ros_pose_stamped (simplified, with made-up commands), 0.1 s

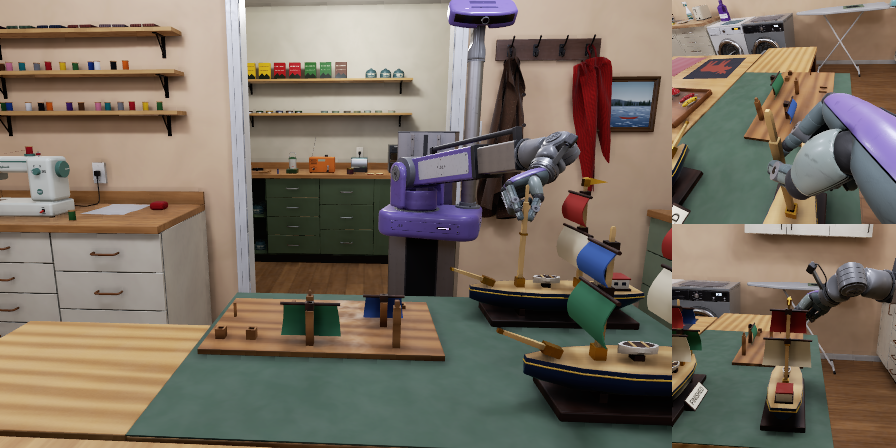R 657 337 227, 68 17 -71, 24 -97 0, 0, tips 16 41 122, 17 59 122, 7 32 70, -8 29 65, -17 31 56. Base. Camera 1688 287 406, -92 -33 -20, -34 94 0
pose: {position: {x: 0.6570, y: 0.3375, z: 0.2271}, orientation: {x: -0.918, y: -0.112, z: -0.377, w: 0.046}}
gripper: {position: 0.0000}
thumb: {thumb_x: 0.0161, thumb_y: 0.0407, thumb_z: 0.1217}
index: {index_x: 0.0166, index_y: 0.0594, index_z: 0.1218}
middle: {middle_x: 0.0070, middle_y: 0.0325, middle_z: 0.0704}
ring: {ring_x: -0.0077, ring_y: 0.0289, ring_z: 0.0646}
little: {little_x: -0.0165, little_y: 0.0307, little_z: 0.0565}
base: {forward: 0.0000, left: 0.0000, turn_left: 0.000}

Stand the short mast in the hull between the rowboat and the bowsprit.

pose: {position: {x: 0.6568, y: 0.3373, z: 0.2223}, orientation: {x: -0.918, y: -0.112, z: -0.377, w: 0.046}}
gripper: {position: 0.0001}
thumb: {thumb_x: 0.0184, thumb_y: 0.0548, thumb_z: 0.1157}
index: {index_x: 0.0185, index_y: 0.0460, index_z: 0.1179}
middle: {middle_x: 0.0071, middle_y: 0.0322, middle_z: 0.0707}
ring: {ring_x: -0.0082, ring_y: 0.0283, ring_z: 0.0632}
little: {little_x: -0.0160, little_y: 0.0307, little_z: 0.0574}
